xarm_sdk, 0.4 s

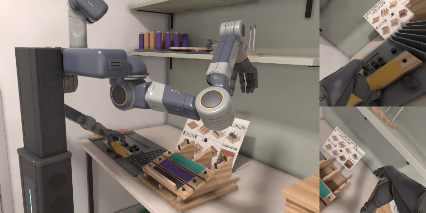R 429 -426 453, 0 0 -100, 100 0 0, 96, tips 15 -12 123, 21 106 124, 4 106 125, -13 107 122, -28 104 102. L 452 299 34, 27 -7 -96, -93 25 -28, 48, tips 15 -15 125, 24 -78 125, 6 -78 125, -10 -40 63, -21 -39 57. Base. Camera -504 -848 604, 74 64 -21, 66 -75 2
right.set_servo_cartesian([429.5, -425.7, 453.0, -179.9, -0.1, 90.0])
right.set_gripper_position(850)
right.move_thumb(14.9, -12.0, 123.1)
right.move_index(21.1, 105.6, 124.2)
right.move_middle(3.9, 106.3, 125.3)
right.move_ring(-12.6, 106.7, 121.6)
right.move_little(-28.1, 104.4, 102.2)
left.set_servo_cartesian([451.8, 298.6, 34.0, -163.9, 0.0, -104.8])
left.set_gripper_position(428)
left.move_thumb(14.9, -14.6, 124.5)
left.move_index(23.7, -77.9, 125.4)
left.move_middle(6.3, -78.0, 124.9)
left.move_ring(-9.8, -40.5, 63.5)
left.move_little(-21.1, -39.2, 57.2)
base.move(0.0, 0.0, 0.0)

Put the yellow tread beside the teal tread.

right.set_servo_cartesian([429.6, -425.4, 453.1, -179.9, -0.2, 90.0])
left.set_servo_cartesian([452.4, 281.4, 91.6, -163.6, -0.1, -104.7])
left.set_gripper_position(295)
left.move_thumb(16.6, -38.6, 119.6)
left.move_index(22.6, -65.0, 123.3)
left.move_middle(5.6, -65.7, 122.0)
left.move_ring(-9.8, -40.4, 59.3)
left.move_little(-20.4, -39.2, 54.4)
base.move(0.2, -0.1, 0.0)
